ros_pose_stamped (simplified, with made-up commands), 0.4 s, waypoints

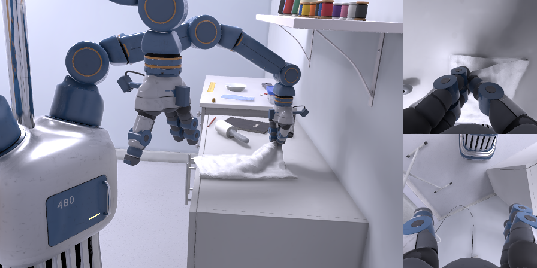R 490 -80 1120, 0 0 -100, 0 100 0, 115, tips 0 -72 116, 15 70 117, -15 70 117. L 425 636 939, 0 0 -100, 72 -70 -1, 0, tips 0 5 117, 16 -9 120, -16 -9 120. Camera 891 -589 1336, -51 81 -29, 84 55 5
right_pose: {position: {x: 0.4900, y: -0.0798, z: 1.1204}, orientation: {x: 0.000, y: -1.000, z: 0.000, w: 0.001}}
right_gripper: {position: 0.1146}
right_thumb: {thumb_x: 0.0000, thumb_y: -0.0716, thumb_z: 0.1158}
right_index: {index_x: 0.0153, index_y: 0.0704, index_z: 0.1174}
right_middle: {middle_x: -0.0153, middle_y: 0.0704, middle_z: 0.1174}
left_pose: {position: {x: 0.4252, y: 0.6356, z: 0.9386}, orientation: {x: -0.922, y: -0.388, z: 0.001, w: 0.003}}
left_gripper: {position: 0.0000}
left_thumb: {thumb_x: 0.0000, thumb_y: 0.0053, thumb_z: 0.1166}
left_index: {index_x: 0.0164, index_y: -0.0091, index_z: 0.1201}
left_middle: {middle_x: -0.0164, middle_y: -0.0091, middle_z: 0.1200}

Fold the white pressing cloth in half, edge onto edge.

right_pose: {position: {x: 0.4903, y: -0.0798, z: 1.1204}, orientation: {x: 0.000, y: -1.000, z: 0.000, w: 0.000}}
left_pose: {position: {x: 0.4238, y: 0.6475, z: 0.9169}, orientation: {x: -0.922, y: -0.388, z: 0.001, w: 0.003}}
left_thumb: {thumb_x: 0.0000, thumb_y: -0.0023, thumb_z: 0.1119}
left_index: {index_x: 0.0156, index_y: -0.0045, index_z: 0.1177}
left_middle: {middle_x: -0.0150, middle_y: -0.0034, middle_z: 0.1174}
